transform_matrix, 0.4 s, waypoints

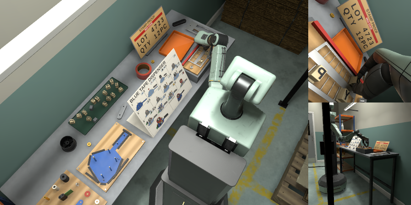R 710 380 962, 45 1 -89, 8 100 6, 7, tips 20 38 148, 21 74 150, 8 54 76, -13 51 67. Base. Camera -426 -34 2296, 40 29 -87, 55 -84 -2
matrix: -0.889 0.076 0.452 0.710 0.093 0.996 0.015 0.380 -0.449 0.055 -0.892 0.962; gripper: 0.007; thumb: 0.020 0.038 0.148; index: 0.021 0.074 0.150; middle: 0.008 0.054 0.076; ring: -0.013 0.051 0.067
base: 0.000 0.000 0.000

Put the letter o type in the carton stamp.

matrix: -0.889 0.072 0.452 0.710 0.088 0.996 0.015 0.380 -0.449 0.054 -0.892 0.956; gripper: 0.000; thumb: 0.021 0.049 0.145; index: 0.023 0.061 0.147; middle: 0.008 0.053 0.076
